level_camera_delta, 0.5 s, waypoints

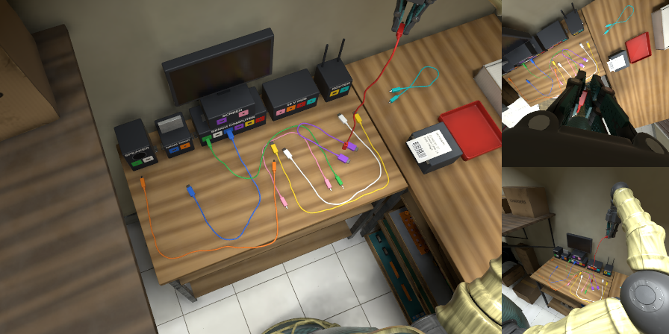R 315 758 651, 0 100 -1, 94 0 -35, 11. Camera 1320, -1 92 38, 100 1 0

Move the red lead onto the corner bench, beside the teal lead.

R621521586500526499489
